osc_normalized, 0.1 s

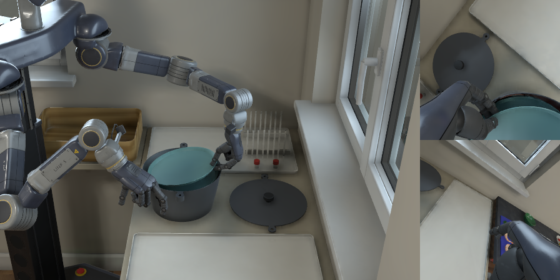R 503 -197 256, 0 0 -100, 98 17 0, 96, tips 15 -13 123, 24 106 124, 6 106 125, -10 40 66, -21 39 60. L 538 189 167, -67 -20 -72, -69 -17 70, 0, tips 15 -39 124, 24 -53 125, 6 -53 124, -10 -43 56, -22 -42 51. Base. Camera 1192 -1251 1206, -36 78 -51, 90 43 1

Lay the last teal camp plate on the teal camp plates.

[0.000, 0.000, 0.000, 0.000, 0.000, 0.000, -1.00, 0.000, 0.000, 0.000, 0.000, 0.000, 0.000, 0.000, 0.000, 0.000, 0.000, 0.000, 0.000, 0.000, 0.000, 0.000, 0.000, 0.000, 0.000, 0.000, 0.000, 0.000, 0.95, -0.001, 0.017, 0.003, 0.000, -0.012, 0.001, -0.002, -0.010, 0.001, 0.000, 0.000, 0.000, 0.000, 0.000, 0.000, 0.000, 0.000, 0.000]
